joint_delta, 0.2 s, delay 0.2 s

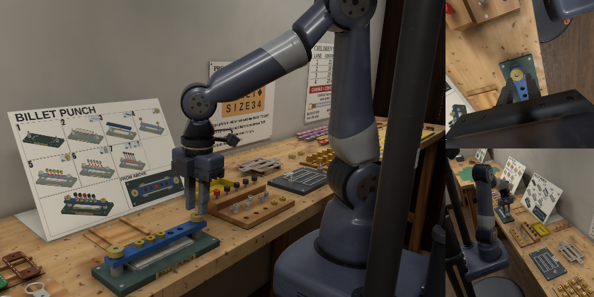R joints -49 17 103 0 60 -42, 294 268 90, 0 0 -100, -100 -2 0, 27. Torso joints 451. Base. Camera -239 779 413, 65 -72 -26, -74 -68 3

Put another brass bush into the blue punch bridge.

R629405628499468377500 B500500500
